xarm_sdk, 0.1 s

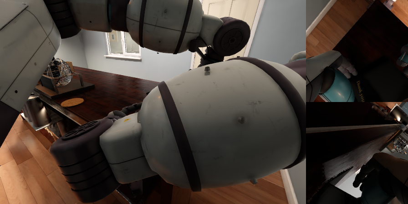R 537 280 69, 100 -5 3, 6 92 -38, 27, tips 22 34 154, 30 82 155, 6 82 154. L 671 230 70, 20 82 -53, 13 52 84, 109, tips 22 10 153, 30 -117 155, 6 -122 154. Camera 251 53 270, 74 51 -43, 57 -82 0
right.set_servo_cartesian([536.7, 280.3, 69.0, -85.1, 67.4, -88.3])
right.set_gripper_position(195)
right.move_thumb(21.7, 34.2, 153.6)
right.move_index(29.7, 81.7, 154.6)
right.move_middle(5.9, 82.2, 154.5)
left.set_servo_cartesian([670.8, 229.9, 70.5, 122.3, 0.1, 166.3])
left.set_gripper_position(781)
left.move_thumb(22.1, 10.4, 152.9)
left.move_index(30.0, -117.0, 154.9)
left.move_middle(5.7, -121.6, 154.2)

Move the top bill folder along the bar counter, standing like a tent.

right.set_servo_cartesian([532.7, 265.3, 58.6, -88.0, 66.4, -99.6])
right.set_gripper_position(197)
right.move_thumb(21.8, 34.0, 153.7)
right.move_index(29.7, 81.7, 154.5)
right.move_middle(5.9, 82.4, 154.1)
left.set_servo_cartesian([670.0, 224.9, 72.6, 118.4, 0.2, 166.2])
left.set_gripper_position(674)
left.move_thumb(21.8, 2.7, 155.0)
left.move_index(30.0, -114.1, 155.3)
left.move_middle(5.8, -116.1, 154.2)
